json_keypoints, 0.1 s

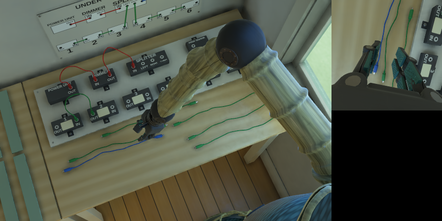R 665 111 95, 15 31 -94, 96 -27 6, 39. Camera 224 287 1571, 30 -19 -94, -53 -85 0
{"arm": {"points": [647.9, 74.1, 207.6, 637.2, 118.6, 92.9, 693.6, 103.0, 96.5]}}

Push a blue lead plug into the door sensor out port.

{"arm": {"points": [648.6, 75.4, 206.8, 635.0, 116.2, 90.6, 694.3, 100.0, 94.3]}}
